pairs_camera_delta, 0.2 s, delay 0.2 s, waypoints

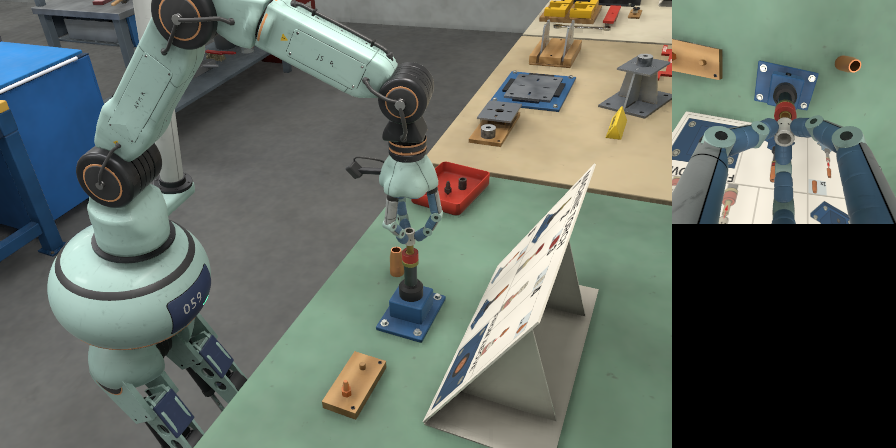R 125 14 1072, 8 83 55, 72 -43 55, 15, tips 0 -15 146, 14 8 145, -14 7 146. Base. Camera 803, -9 -83 -55

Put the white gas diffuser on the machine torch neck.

position x=+1 y=+8 z=+6 rotation rx=+0.0 ry=+0.2 rz=+0.2 grip=-15 thumb thumb_x=+0 thumb_y=+6 thumb_z=-2 index index_x=-7 index_y=-5 index_z=-4 middle middle_x=+7 middle_y=-3 middle_z=-3 | base forward=+0 left=+0 turn_left=+0.0
